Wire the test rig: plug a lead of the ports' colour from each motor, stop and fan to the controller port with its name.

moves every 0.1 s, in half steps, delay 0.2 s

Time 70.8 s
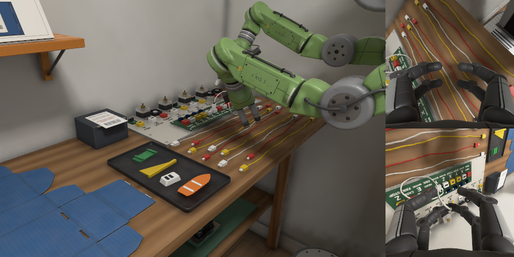C524 R526566516455586474427448456037t518469647i518522646m482509644r482493643e613535487 L543586461539584537510536407027t518521631i518479631m482479631r482521630e578547390

R487498545489550480500 L480502444490550529500
R491502547489552480500 L477500450491550531500
R491504547489552480500 L474496460495550532500
R493506545487550480500 L470494469497550530500
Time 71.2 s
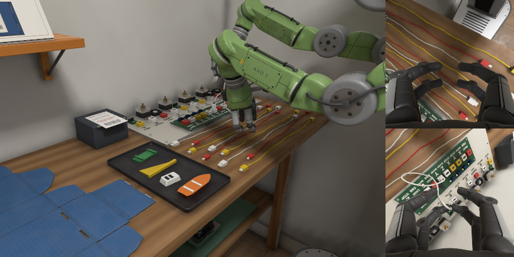C524 R523566525460590481409458492037t518469647i518522646m482509644r482493643e608529492 L538587449529594518470527409027t518521631i518479631m482479631r482521630e578545390

R493504545487550480500 L467490481501550531500
R493504547489552480500 L465488489506548529500e500512500
R491504547489552480500e467468531 L462482494508548529500e502504498
R491504547489552480500 L462482496510548530500
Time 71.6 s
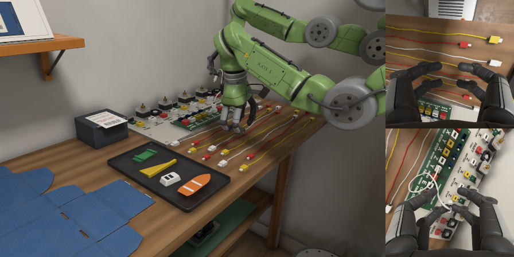C524 R522568536468594485408474529037t518469647i518522646m482509644r482493643e601522498 L531586444513598512435518426027t518521631i518479631m482479631r482521630e579548390

R493512545487550480500 L468486499508540526500e500512500
R493518545489550480500 L476488500505530519500e500504500
R495544536492538485500 L488492500502518510500
R497572522495524491500
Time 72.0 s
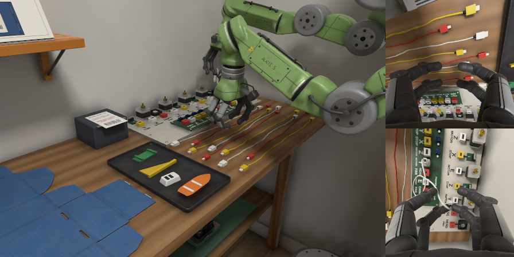C524 R520571546478596486423491563037t518469647i518522646m482509644r482493643e594513505 L523583444500599515414508449027t518521631i518479631m482479631r482521630e579549389

R499568508498512498500
R502542500
R502518498
hold
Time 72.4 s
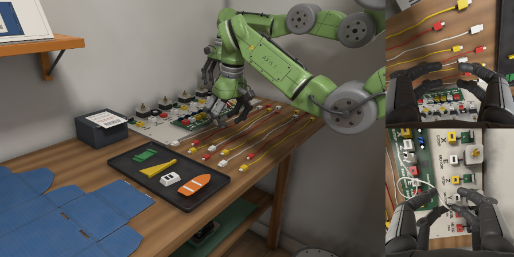C524 R519583549480597485430496572037t518469647i518522646m482509644r482493643e591516508 L523582444499599516413507452027t518521631i518479631m482479631r482521630e579550389

hold
hold
hold
R493504505500496502500
R486508510499490504500e485500516 Le498498502
